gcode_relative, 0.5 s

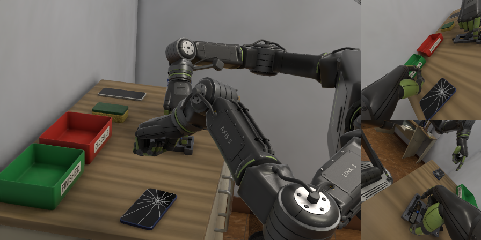R 461 -141 35, -1 1 -100, -21 98 1, 51, tips 15 1 124, 15 92 126, 6 43 74, -10 41 65, -22 40 59. L 462 202 107, 12 -6 -99, -90 41 -13, 0, tips 33 -78 95, 29 -110 121, 5 -41 64, -10 -37 58, -22 -37 54. Camera 260 1212 617, 14 -92 -37, -98 -18 7

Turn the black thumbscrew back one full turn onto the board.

T1 G91 G1 X0.0 Y-0.4 Z33.8 A0.0 B0.0 C0.0 S51.4
